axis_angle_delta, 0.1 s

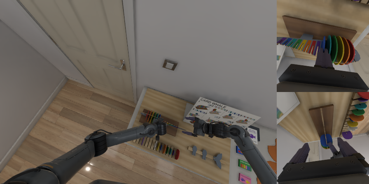R 348 -323 223, 15 60 -79, -97 24 0, 94. L 360 -136 155, 33 -9 -94, 25 97 0, 3. Base. Camera 218 8 1040, 39 5 -92, 13 -99 0

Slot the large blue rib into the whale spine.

right position: 0.0 0.0 0.0
left position: 0.0 0.0 -0.8; rotation: 0.10 0.99 0.14 0.2; gripper: 0.0
base: 0.0 0.0 0.0
